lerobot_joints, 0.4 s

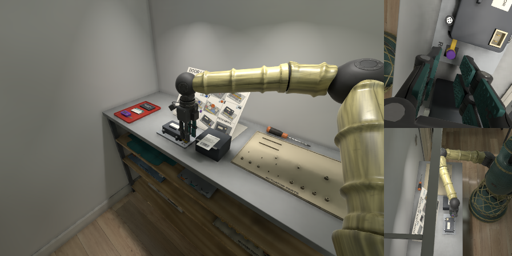R joints 117 37 69 105 -70 -81 22, 719 -101 66, 1 -1 -100, 65 -76 1, 30. Torso joints 482. Base. Camera 138 -16 490, 82 -14 -55, -17 -98 0
{"j1.pos": 117.5, "j2.pos": 36.6, "j3.pos": 68.7, "j4.pos": 104.5, "j5.pos": -70.2, "j6.pos": -81.1, "j7.pos": 22.1, "grip.pos": 27, "t1.pos": 482.4, "forward.pos": 0.0, "left.pos": 0.0, "turn_left.pos": 0.0}

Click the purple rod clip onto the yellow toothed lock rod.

{"j1.pos": 120.4, "j2.pos": 34.7, "j3.pos": 71.0, "j4.pos": 102.8, "j5.pos": -66.5, "j6.pos": -84.4, "j7.pos": 22.5, "grip.pos": 57, "t1.pos": 482.5, "forward.pos": 0.0, "left.pos": 0.0, "turn_left.pos": 0.0}
